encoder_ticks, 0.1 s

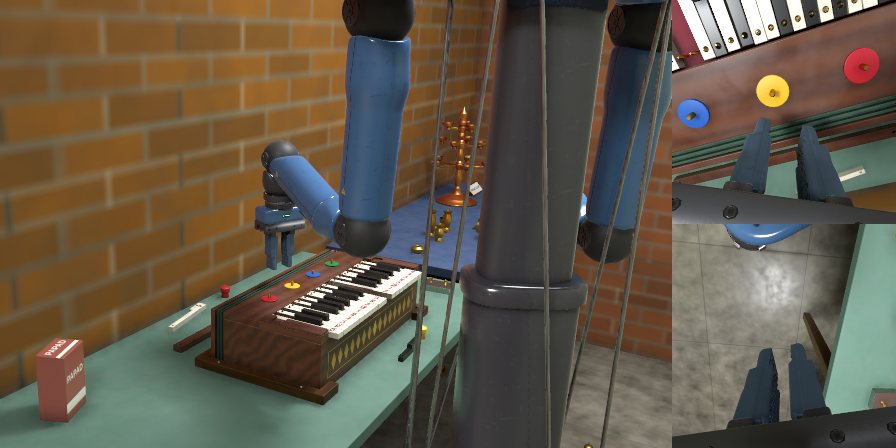R joints -10 -3 114 0 -112 24, 405 -159 186, 0 0 -100, 24 97 0, 15. L joints 30 -3 113 0 -109 4, 365 375 172, 0 -1 -100, -55 84 0, 26. Torso joints 785. Base. Camera -1137 320 677, 96 -4 -27, -3 -100 4
1935,2019,3351,2049,775,2322,15,2385,2008,3331,2052,802,2090,26,785,0,0,2048

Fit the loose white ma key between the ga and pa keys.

1935,2020,3349,2048,775,2322,15,2434,2051,3275,2044,814,1930,26,785,0,0,2048
